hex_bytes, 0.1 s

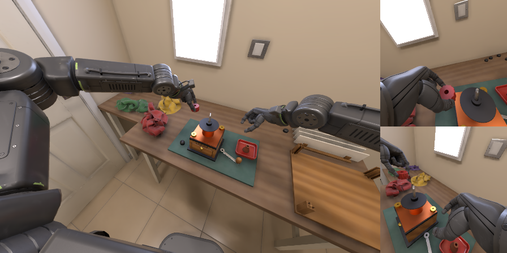R 215 349 356, -50 87 0, 1 0 100, 22, tips 13 15 104, 13 63 105, 5 37 62, -9 34 55, -18 33 50. L 18 322 449, 43 90 -7, -17 0 -99, 17, tips 15 -18 105, 13 -59 105, 6 -37 53, -9 -36 47, -18 -35 43. Base. Camera 576, 0 70 71, 100 0 0

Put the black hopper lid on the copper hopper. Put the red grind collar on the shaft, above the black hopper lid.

7CC7E07E180E8127E7B82800800800800800800800800800800800800800800800877821819800800800FA2800800800800800800800800800800800800800800800800800800
